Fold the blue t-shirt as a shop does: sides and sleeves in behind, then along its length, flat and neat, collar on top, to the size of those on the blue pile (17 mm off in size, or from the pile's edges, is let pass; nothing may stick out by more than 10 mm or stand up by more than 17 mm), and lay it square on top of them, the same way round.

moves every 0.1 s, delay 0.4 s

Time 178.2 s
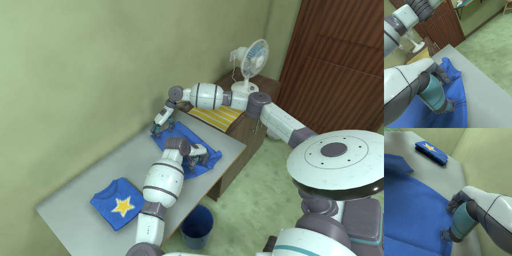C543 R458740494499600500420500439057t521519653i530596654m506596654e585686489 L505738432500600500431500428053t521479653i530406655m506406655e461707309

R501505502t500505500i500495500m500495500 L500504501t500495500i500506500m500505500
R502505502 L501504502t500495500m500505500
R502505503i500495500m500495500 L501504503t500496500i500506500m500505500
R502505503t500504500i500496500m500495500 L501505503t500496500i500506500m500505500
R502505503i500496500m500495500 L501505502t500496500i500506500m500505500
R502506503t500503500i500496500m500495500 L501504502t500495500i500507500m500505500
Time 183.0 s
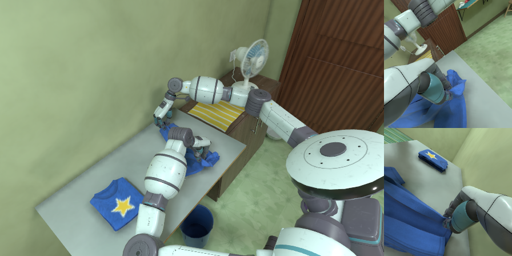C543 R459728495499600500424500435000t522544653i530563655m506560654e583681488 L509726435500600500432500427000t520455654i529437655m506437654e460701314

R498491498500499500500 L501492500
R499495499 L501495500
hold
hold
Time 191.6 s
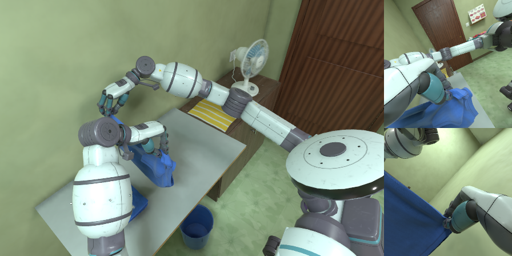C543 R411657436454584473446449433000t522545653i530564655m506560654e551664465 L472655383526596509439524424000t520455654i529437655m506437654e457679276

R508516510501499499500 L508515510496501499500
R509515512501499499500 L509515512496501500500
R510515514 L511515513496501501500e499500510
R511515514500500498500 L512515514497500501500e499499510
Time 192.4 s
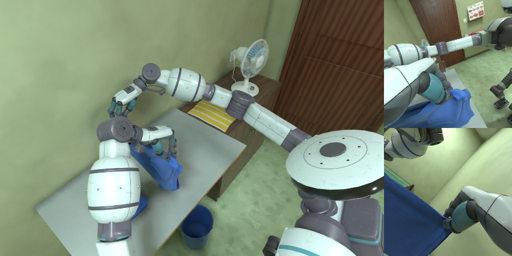C543 R417671444457586473445451432000t522545653i530564655m506560654e556671471 L479669391529596495438515423000t520455654i529437655m506437654e456683284

R512515517500500499500 L513514517498500502500
R512514516 L514515517498499502500
R512514517501500498500 L514515517497499502500e500498512
R512515516501499498500 L513515516497500502500
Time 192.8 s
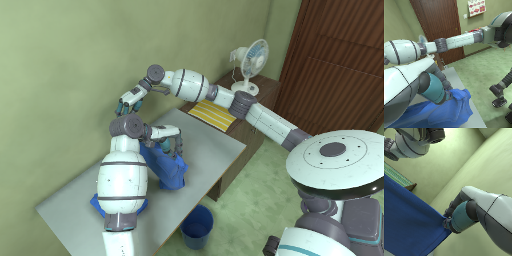C543 R422677451459587473444453431000t522545653i530564655m506560654e560674474 L484675398528596490437510423000t520455654i529437655m506437654e456684290

R512515515 L512514516498500502500
R512516516501500499500 L513516516498500502500
R512516516501500499500 L513516515497500503500
R512516516 L513516515497500503500
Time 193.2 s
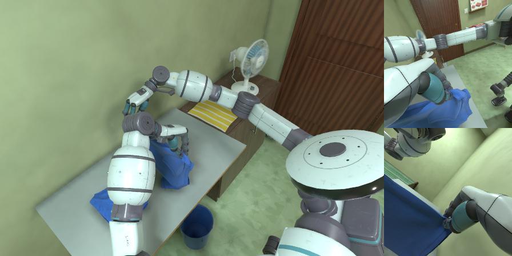C543 R428683458461588474444455431000t522545653i530564655m506560654e566678478 L490681405525596486438505422000t520455654i529437655m506437654e456685295

R511516515500499499500 L512516515497500503500
R511516515500499498500 L512517516497500502500
R511516515 L512517516497500502500e502499515
R511517515501500499500 L513516515497500503500
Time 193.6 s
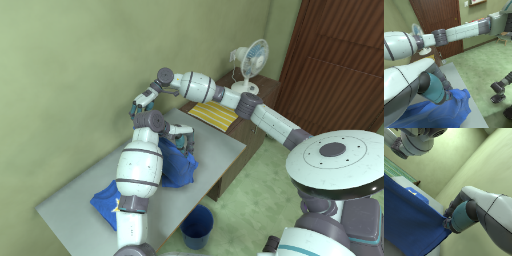C543 R433690464462589475443456430000t522545653i530564655m506560654e570681481 L495688411521596482437500422000t520455654i529437655m506437654e457685302

R511517515501500499500 L513516515497500503500
R511517515 L512517515498500503500
R511518515500500499500 L512518515498500503500
R511518515 L512518515497500504500
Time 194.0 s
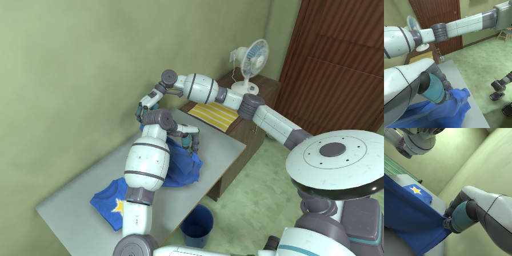C543 R438697471464590474443457430000t522545653i530564655m506560654e574685484 L500695418518596477437494422000t520455654i529437655m506437654e457686309

R512518516500500499500 L513518516497500504500
R512517516 L513517516498500504500
R512518515500499499500 L513517516498500504500
R511518516 L513517516498500504500e505498518
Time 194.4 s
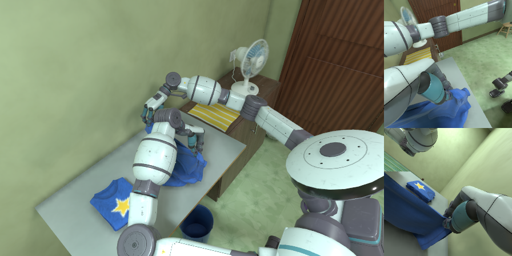C543 R443705477465590475443458429000t522545653i530564655m506560654e579688486 L505703424514595473438487423000t520455654i529437655m506437654e459687316

R511518516500500499500e508503503 L513518516498500504500e505498518
R512518516500500499500 L513518516498501504500e506500518
R512517515 L513517515499501504500e506501517
R512518515 L513516515499501504500
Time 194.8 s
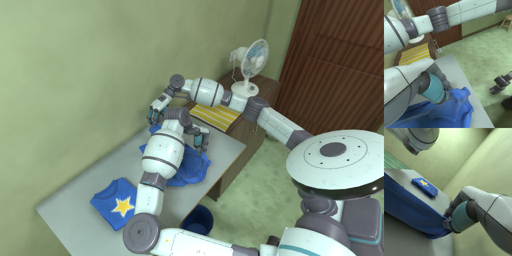C543 R448713483466591475443459429000t522545653i530564655m506560654e583692487 L510710431508595469438481424000t520455654i529437655m506437654e461687325

R511517515500500499500 L512516515499500504500
R511516515 L512516515499500504500
R511516514 L511515514499501504500
R510515513499499500500 L511515513499501504500
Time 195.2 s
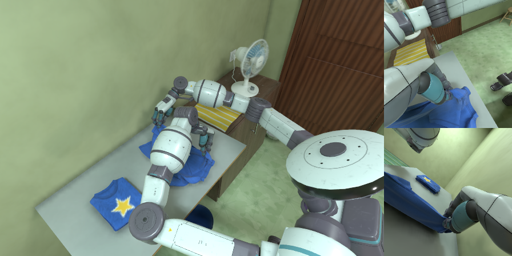C543 R454720490467591474442459429000t522545653i530564655m506560654e586694488 L516718438502594467439475425000t520455654i529437655m506437654e464687333

R509514513 L511514513499500504500
R508513512500500499500 L510513512499500504500
R509512511500500499500 L509511511499501503500
R508511510 L508510510500501503500e506498512
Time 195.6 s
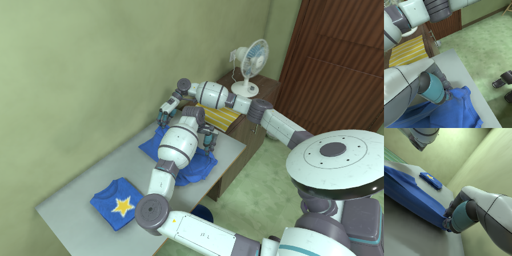C543 R459727496468591474442459429000t522545653i530564655m506560654e589697489 L520725444497593464440470426000t520455654i529437655m506437654e467688341

R507510509 L507510509500501503500e505498509
R506509507 L507508508e505499509
R505507507 L506506506500500501500
R504506505 L505506505500500502500
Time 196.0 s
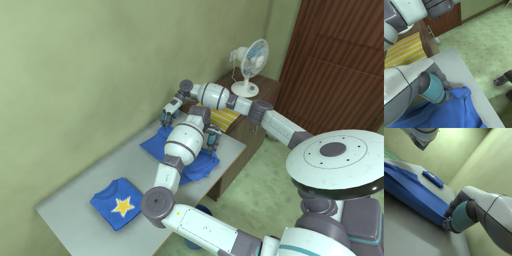C543 R462733501468591473443459429000t522545653i530564655m506560654e590699489 L524730449492592463441465427000t520455654i529437655m506437654e471688348

R502504503 L503504503
R502502502 L501502502
R501501501 L500501501
hold
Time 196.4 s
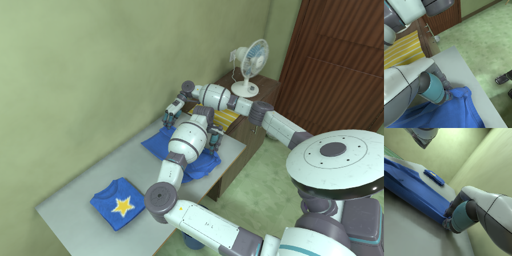C543 R465736504468591473443459429000t522545653i530564655m506560654e592701490 L527733452489592462442463428000t520455654i529437655m506437654e473688352

hold
hold
hold
hold
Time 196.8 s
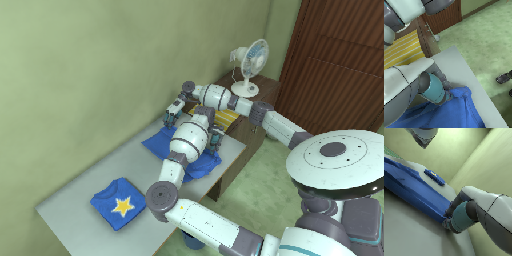C543 R466737505468591473442459429000t522545653i530564655m506560654e592701490 L527734453488592463442463428000t520455654i529437655m506437654e474688353

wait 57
Rt503531487i498477490m501491495 Lt505466486i500523490m500508496
Rt502519493i499489495m500501498 Lt504479492i500510495m500499498
Rt500497498i499511499m499516500 Lt502502498i501488500m500484500
Rt499482500i499522500m499523501 Lt502517499i501477500m500477501
Rt499478501i500524499m500526501 Lt502521500i501475499m500482500
Rt500484501m500516500 Lt500517501m500487501
Rt500495500i500506500m500507500 Lt500506500i500494499m500494500
Rm500501500 Li500499500
